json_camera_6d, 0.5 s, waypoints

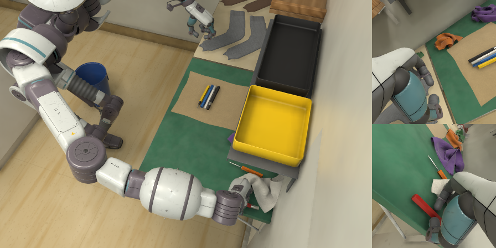R 213 292 1147, 33 62 71, 34 -78 52, 8, tips 24 38 133, 26 79 135, 9 54 93. L 71 -400 1434, 2 57 82, -94 -26 20, 11, tips 24 -36 133, 26 -80 135, 9 -54 93. Base. Camera 1918, -1 -56 -83
{"right": {"position": [0.213, 0.292, 1.147], "rotation": [-0.880, -0.066, 0.471, 0.338, -0.784, 0.522], "gripper": 0.008, "thumb": [0.024, 0.038, 0.133], "index": [0.026, 0.079, 0.135], "middle": [0.009, 0.054, 0.093]}, "left": {"position": [0.071, -0.400, 1.434], "rotation": [-0.331, 0.780, -0.531, -0.943, -0.264, 0.201], "gripper": 0.011, "thumb": [0.024, -0.036, 0.133], "index": [0.026, -0.080, 0.135], "middle": [0.009, -0.054, 0.093]}, "base": [0.000, 0.000, 0.000]}

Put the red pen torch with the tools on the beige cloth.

{"right": {"position": [0.213, 0.294, 1.148], "rotation": [-0.880, -0.066, 0.470, 0.338, -0.782, 0.523], "gripper": 0.000, "thumb": [0.024, 0.042, 0.133], "index": [0.028, 0.070, 0.135], "middle": [0.009, 0.054, 0.093]}, "left": {"position": [0.071, -0.400, 1.434], "rotation": [-0.331, 0.780, -0.531, -0.943, -0.264, 0.201], "gripper": 0.011, "thumb": [0.024, -0.037, 0.133], "index": [0.026, -0.080, 0.135], "middle": [0.009, -0.054, 0.093]}, "base": [0.000, 0.000, 0.000]}
